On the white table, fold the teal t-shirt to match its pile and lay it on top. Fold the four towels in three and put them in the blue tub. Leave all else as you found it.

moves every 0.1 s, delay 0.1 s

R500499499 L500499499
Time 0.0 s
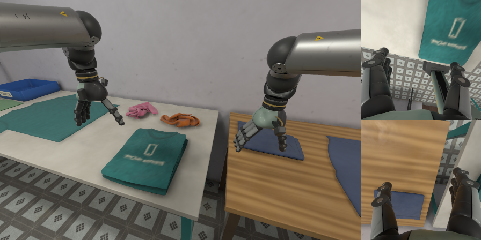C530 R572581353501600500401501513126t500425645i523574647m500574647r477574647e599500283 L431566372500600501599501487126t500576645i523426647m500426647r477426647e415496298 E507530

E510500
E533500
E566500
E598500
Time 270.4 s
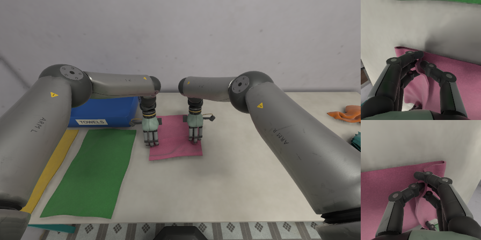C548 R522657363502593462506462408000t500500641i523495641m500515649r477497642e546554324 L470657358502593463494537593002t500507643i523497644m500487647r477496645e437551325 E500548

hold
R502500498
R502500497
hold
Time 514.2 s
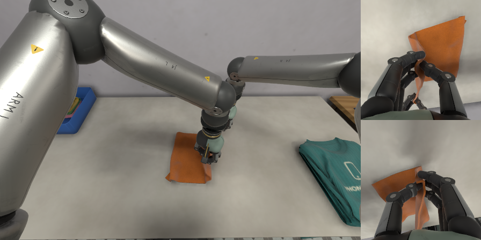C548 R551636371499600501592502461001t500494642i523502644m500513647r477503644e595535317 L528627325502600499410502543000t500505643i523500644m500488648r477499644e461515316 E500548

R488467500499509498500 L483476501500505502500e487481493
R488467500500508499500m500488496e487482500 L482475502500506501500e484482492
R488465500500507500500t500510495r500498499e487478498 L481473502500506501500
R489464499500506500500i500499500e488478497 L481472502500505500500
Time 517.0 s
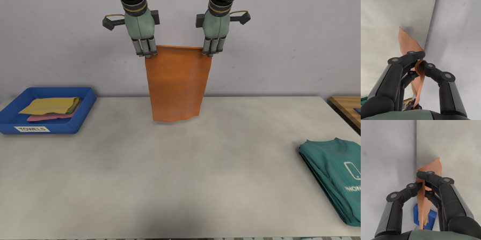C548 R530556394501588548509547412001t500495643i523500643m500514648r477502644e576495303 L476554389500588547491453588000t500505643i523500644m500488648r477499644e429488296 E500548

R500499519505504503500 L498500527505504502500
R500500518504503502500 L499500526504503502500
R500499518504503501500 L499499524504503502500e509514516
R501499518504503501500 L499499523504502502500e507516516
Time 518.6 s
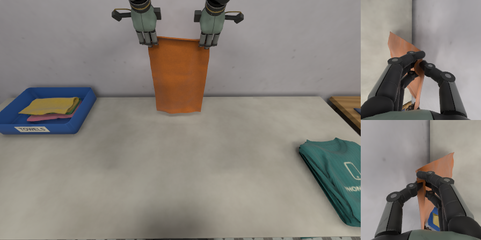C548 R530555409501583556500556417001t500495643i523500643m500514648r477503644e572500308 L476554409499583556500444583000t500505643i523500644m500488648r477499644e435495304 E500548

R500499498
hold
hold
hold
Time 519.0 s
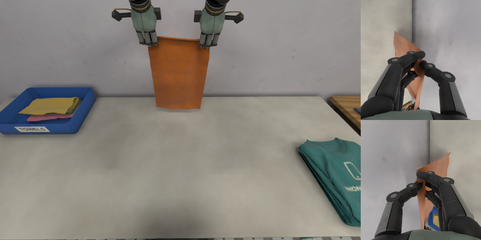C548 R530555409501583556500556417001t500495643i523500643m500514648r477503644e572500308 L476554409499583556500444583000t500505643i523500644m500488648r477499644e436495304 E500548

hold
hold
hold
hold
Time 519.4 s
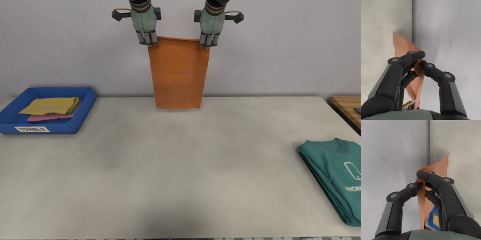C548 R530555409501583556500556417001t500495643i523500643m500514648r477503644e572500308 L476554409499583556500444583000t500505643i523500644m500488648r477499644e435495304 E500548

hold
hold
hold
hold
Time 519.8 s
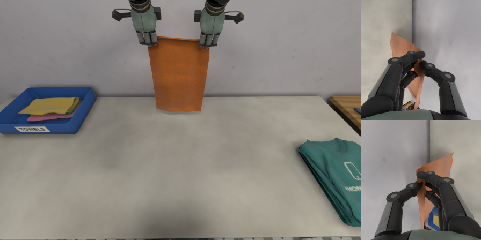C548 R530555409501583556500556417001t500495643i523500643m500514648r477503644e572500308 L476554409499583556500444583000t500505643i523500644m500488648r477499644e435495304 E500548

hold
hold
hold
hold
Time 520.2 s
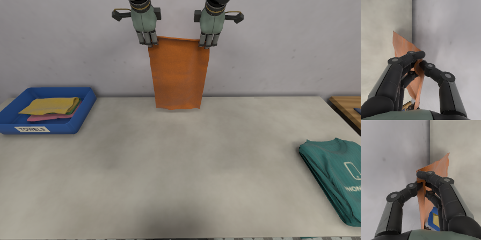C548 R530555409501583556500556417001t500495643i523500643m500514648r477503644e572500308 L476554409499583556500444583000t500505643i523500644m500488648r477499644e436495304 E500548

hold
hold
hold
hold
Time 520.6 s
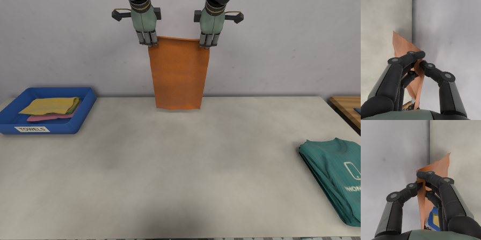C548 R530555409501583556500556417001t500495643i523500643m500514648r477503644e572500308 L476554409499583556500444583000t500505643i523500644m500488648r477499644e436495304 E500548

hold
hold
hold
hold
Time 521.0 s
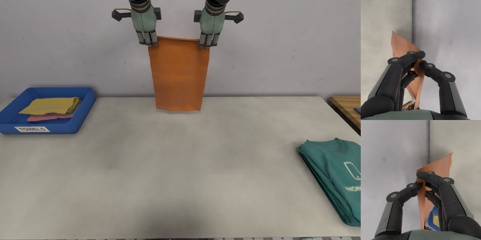C548 R530555409501583556500556417001t500495643i523500643m500514648r477503644e572500308 L476554409499583556500444583000t500505643i523500644m500488648r477499644e436495304 E500548

hold
hold
hold
R500507495 L500507496
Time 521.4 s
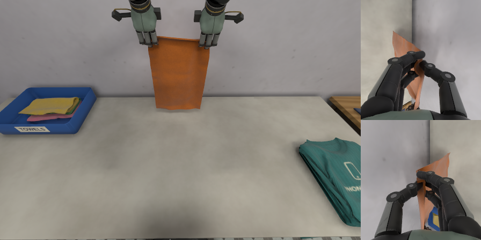C548 R530555409501583556500556417001t500495643i523500643m500514648r477503644e572500308 L476554409499583556500444583000t500505643i523500644m500488648r477499644e436495304 E500548

R499515492499500500500 L501516492
R500519490 L501520490499501500500
R500518488499500500500 L500519488498500500500
R500517485498500500500 L500517484498500500500
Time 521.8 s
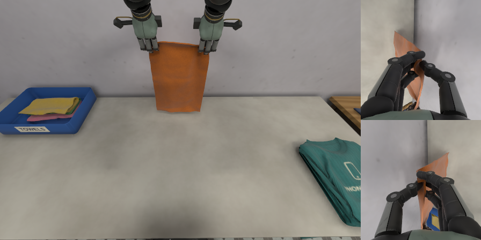C548 R529562406501583555500555417001t500495643i523500643m500514648r477503644e576502308 L476561406500584555500445584000t500505643i523500644m500488648r477499644e432497305 E500548

R500516482497500500500 L500516481497500500500
R500516478496500500500 L500515478497500500500
R500516476496500501500 L500516477497500500500
R500518476497500500500 L500517476497500500500
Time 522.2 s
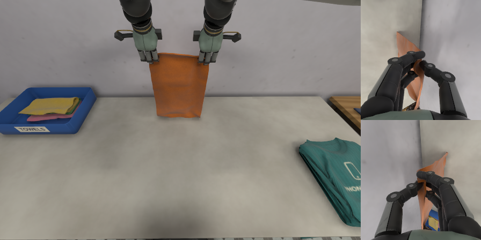C548 R529570398501586551500551414001t500495643i523500643m500514648r477503644e581503308 L476568398499586552500448586000t500505643i523500644m500488648r477499644e427497304 E500548

R501519476498500500500 L500519476497500500500e491502499
R500520476498500500500 L500520476e491502499
R500520476498500500500 L500520476498500500500e490504500
R500521475498500500500 L500521474e491505501
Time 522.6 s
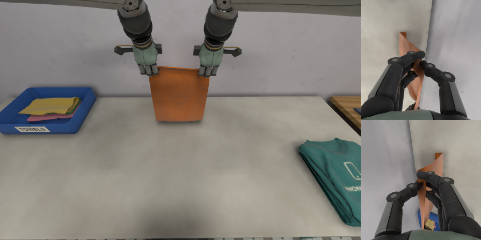C548 R529579388501587549500549413001t500495643i523500643m500514648r477503644e586505308 L476577388499587549500451587000t500505643i523500644m500488648r477499644e422498303 E500548

R501522475498500500500 L500522474498500500500e491506501
R501522475498500500500e507505500 L501522474498500500500e492506502
R501522475e506505501 L500523474498500500500e493506502
R500523474498500500500e506507502 L500524474498500500500e493506502
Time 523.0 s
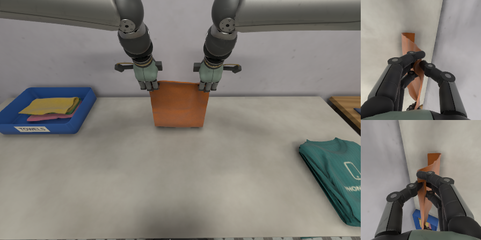C548 R529588378501588547500547412001t500495643i523500643m500514648r477503644e590507307 L476587377500589546500454589000t500505643i523500644m500488648r477499644e418500303 E500548

R500524473e505508503 L500524473
R500523474498500500500 L500524473498500500500
R500523473 L500524473
R500524473498500500500 L500524473498500500500
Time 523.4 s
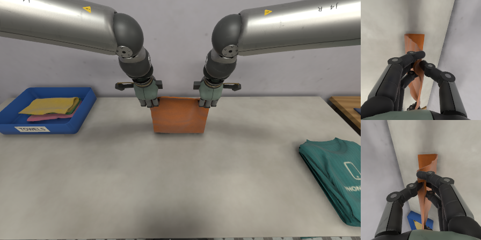C548 R529599367501589545500545411001t500495642i523500643m500514648r477503644e593510309 L476598366500590544500456590000t500505643i523500644m500488648r477499644e415503305 E500548

R501524473 L500524473
R501524473498500500500 L500525473498500500500
R500525473 L500525473e502508506
R500525474499501500500 L500525473499500500500e503508507
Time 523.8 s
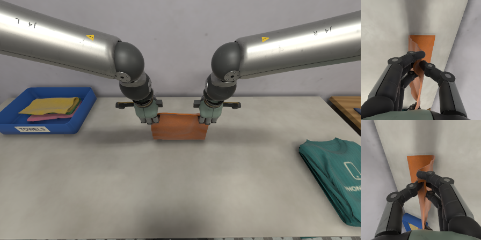C548 R529610356500590543500543410001t500495642i523500643m500514648r477503644e593515311 L476609355500591542500458591000t500505643i523500644m500487648r477499644e415506307 E500548

R500524474499501500500 L500524473499500500500e504510508
R500524474498500500500 L500524473498500500500e505511509
R500524473 L500525473e506512510
R501523474499500500500 L500523474499500500500e508512510
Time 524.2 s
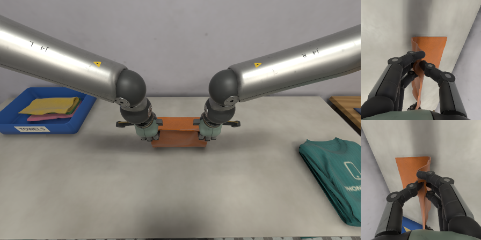C548 R529621345501591541500541409001t500495642i523500643m500514648r477503644e591519314 L476620343500592540500460592000t500505643i523500644m500487648r477499644e418510311 E500548

R501523474498500500500 L500523474498500500500e509513510
R500522475498500500500 L500522474e509513511
R500521476498500500500 L500522475499500500500e511514511
R500521475498500500500 L500522474498500500500m500513495
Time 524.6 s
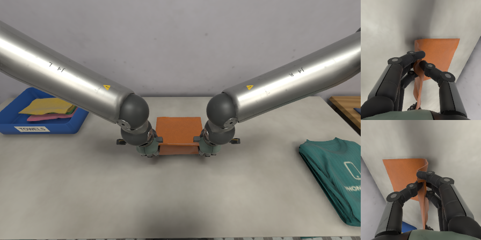C548 R529632334501592539500539408001t500495642i523500643m500514648r477503644e587525318 L476631332500592538500462592000t500505643i523500644m500487648r477499644e423516315 E500548

R500520475498500500500e489513507 L500521475498500500500
R501520476498500500500e488513507 L500520475498500500500e504526512
R500519477498500500500 L500520476497500500500e500531512
R500518477497500500500 L499519477497500500500
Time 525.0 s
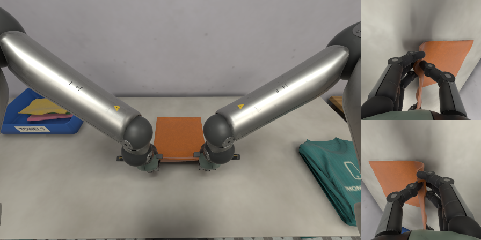C548 R529641324501593536500536407001t500495642i523500643m500514648r477503644e581531321 L476640322500594535500465594000t500505643i523500644m500487648r477499644e426526320 E500548

R500517477497500500500 L500517477498500500500
R500515478497500500500 L500515477498500500500
R501513478497500500500 L500513477497500500500
R501510478497500500500 L500510478496500500500
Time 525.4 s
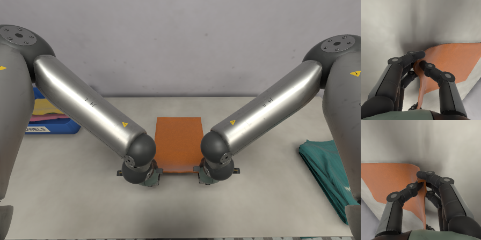C548 R529648314500595532500532405001t500495642i523501643m500514648r477503644e577537323 L476648312500595532500468595000t500505643i523500644m500487648r477499644e431533323 E500548

R500508479496500500500 L500509479496500500500
R500507480496500500500 L500508480496500500500
R500506481496500500500 L500506481496500500500
R500504488497500500500 L500503488497500500500
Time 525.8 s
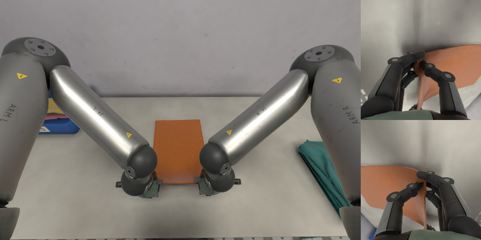C548 R529652305500596526500526404001t500495642i523501643m500514648r477503644e575541324 L476652303500597526500474597000t500505643i523500644m500487648r477499644e434538324 E500548

hold
R500499499
hold
hold
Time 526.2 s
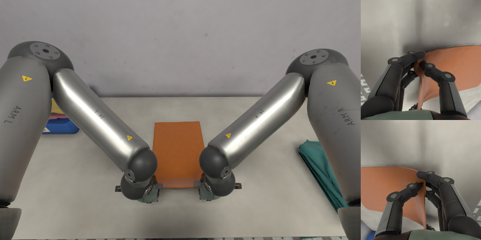C548 R529653304500597524500524403001t500495642i523501643m500514648r477503644e575542324 L476653302500597524500476597000t500505643i523500644m500487648r477499644e433538324 E500548

hold
hold
R501500500 L501499500
hold
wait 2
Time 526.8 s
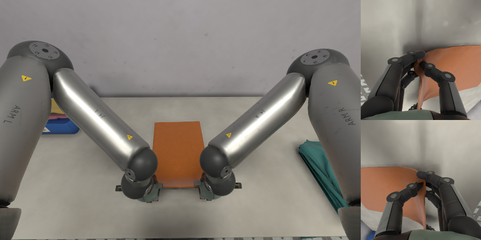C548 R529653304500597524500524403001t500495642i523501643m500514648r477503644e575542324 L476653302500597524500476597000t500505643i523500644m500487648r477499644e433538324 E500548

R500493503498500500500 L499494503498500500500e492491496
R499488508496500500500 L499489508496500500500
R499486513495500500500e520484493 L500487512495500500500
R499486514495500500500 L500487514495500500500
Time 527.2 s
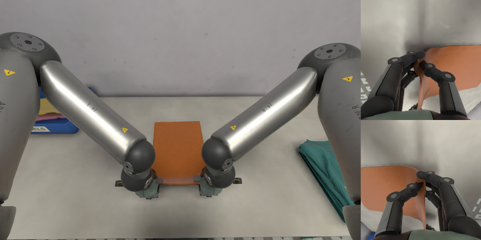C548 R529649307501598520500520402001t500496642i523501643m500514648r477503644e581537323 L476649305500598519500481598000t500505643i523500644m500487648r477499644e427533322 E500548

R499487517494500500500t500509496 L499487516494500500500
R499488518494499500500 L499488517493499499500
R499489520493499500500 L499490520493499499500
R499491522493500500500m500487495 L499492521493500500500
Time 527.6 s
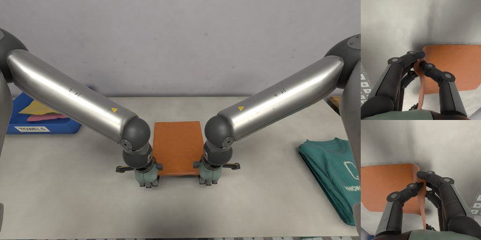C548 R529644315501599510501510401001t500496642i523501643m500514648r477503644e588533320 L476644313500600510499490600000t500505642i523500644m500487648r477499644e417529319 E500548

R500493522493500500500r500497499 L500493522493500500500
R500495523493500500500i500499500 L500495522493499500500
R499498523493499500500m500486495 L499498522493499500500
R499500523492499500500e496501502 L499500522493499500500
